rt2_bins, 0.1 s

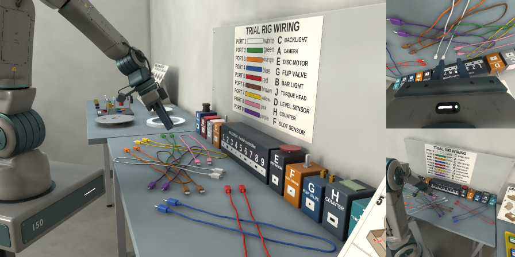R 348 316 999, 45 21 -87, -37 93 3, 30. Base. Camera 768 -618 1237, -33 91 -24, 94 34 0

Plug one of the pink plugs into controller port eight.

0 133 134 124 129 128 108 185 128 128 128
